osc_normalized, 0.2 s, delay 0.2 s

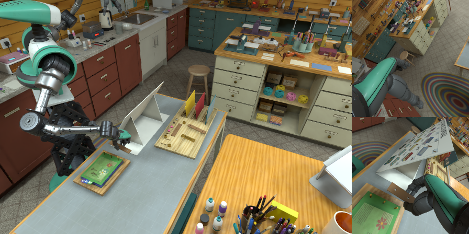R 163 -541 126, -9 5 -100, 87 49 -5, 21, tips 15 27 124, 24 64 126, 6 63 125, -11 43 56, -22 42 51. L 507 226 584, 0 0 -100, -100 0 0, 96, tips 15 12 123, 21 -106 124, 4 -106 125, -13 -107 122, -28 -104 102. Base. Camera -81 -1397 977, 45 65 -61, 83 -56 1

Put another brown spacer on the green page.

[-0.018, 0.020, -0.015, -0.004, -0.013, -0.006, 0.87, 0.000, 0.000, 0.000, 0.000, 0.000, 0.000, 0.000, 0.000, 0.000, 0.000, 0.000, 0.000, 0.000, 0.000, 0.000, 0.000, 0.000, 0.000, 0.000, 0.000, 0.000, -1.00, 0.000, 0.000, 0.000, 0.000, 0.000, 0.000, 0.000, 0.000, 0.000, 0.000, 0.000, 0.000, 0.000, 0.000, 0.000, 0.000, 0.000, 0.000]
